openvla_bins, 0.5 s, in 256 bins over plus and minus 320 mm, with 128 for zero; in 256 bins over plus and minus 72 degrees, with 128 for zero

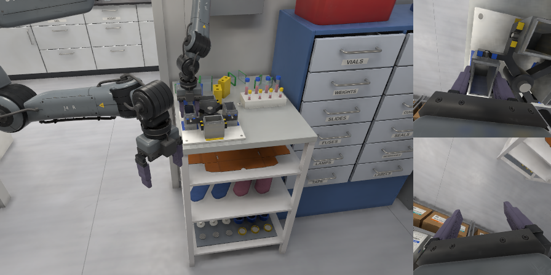R -114 86 736, 1 81 59, 67 -44 60, 94. L -70 -101 1169, 0 81 59, 99 -8 12, 50. Base. Camera 679, -1 -81 -59

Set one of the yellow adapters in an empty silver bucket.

128 128 128 128 128 128 255 128 127 127 128 128 128 167 128 128 128
